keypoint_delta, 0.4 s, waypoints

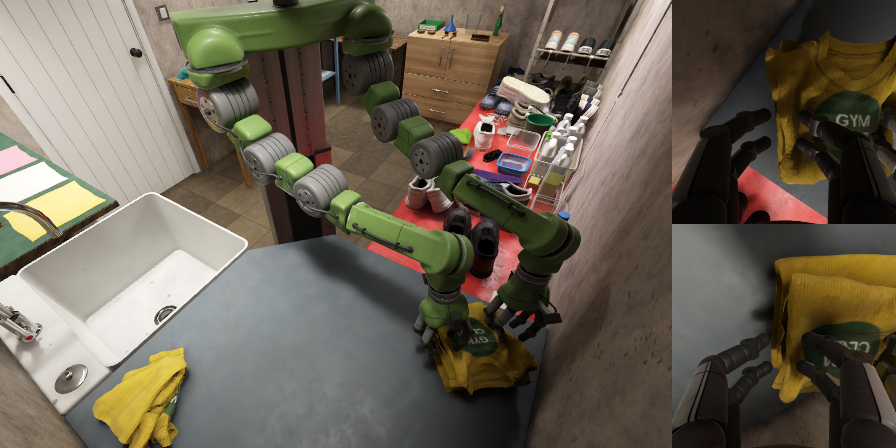R 206 693 334, 12 98 -18, 97 -8 22, 34, tips 19 -23 147, 18 28 147, -18 22 147, -18 -22 147. L 358 691 357, -6 97 -22, -99 -8 -10, 29, tips 18 23 147, 18 -22 147, -18 -23 146, -18 23 147. Base. Camera 1621, -3 69 72, 100 5 0

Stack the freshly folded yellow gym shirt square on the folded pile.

R495497501487499496496503498t500496500i500500500m500504500r500496500 L506498502499502504514498498t500503500i500496500m500496500r500504500 B500500500
